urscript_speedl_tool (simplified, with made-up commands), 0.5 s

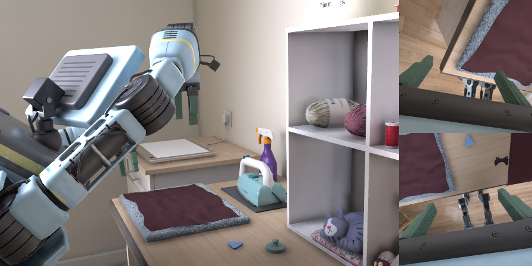R -43 153 1126, 0 100 0, 35 0 -94, 110. L -292 422 1621, 17 94 -30, 56 -34 -75, 110. Camera 523, -1 17 98, 100 4 0

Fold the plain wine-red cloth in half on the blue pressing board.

right: speedl(in_tool([0.000, 0.000, 0.000, 0.00, 0.00, 0.00]), a=5)
right: rq_move(0)
left: speedl(in_tool([0.081, 0.087, 0.051, 0.19, -0.07, 0.24]), a=5)
left: rq_move(0)
